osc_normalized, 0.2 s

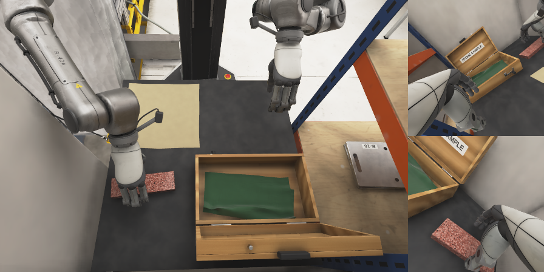R 768 -287 850, 4 -4 -100, 100 0 4, 77, tips 11 5 134, 25 97 136, 6 98 135, -11 98 132. L 600 101 953, 14 -2 -99, -98 11 -14, 59, tips 12 -13 134, 25 -89 135, 6 -89 135, -11 -89 131. Base. Camera 953 -161 1473, -44 9 -89, 14 99 3

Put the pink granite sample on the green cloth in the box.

[-0.003, -0.001, -0.029, 0.000, 0.000, 0.000, -0.47, 0.001, -0.007, 0.000, 0.000, -0.007, 0.000, 0.000, -0.009, 0.000, 0.000, 0.000, 0.000, 0.000, 0.000, 0.000, 0.000, 0.000, 0.000, -0.14, 0.000, 0.000, 0.000, 0.000, 0.000, 0.000, 0.000, 0.000, 0.000, 0.000, 0.000, 0.000, 0.000, 0.000, 0.000]
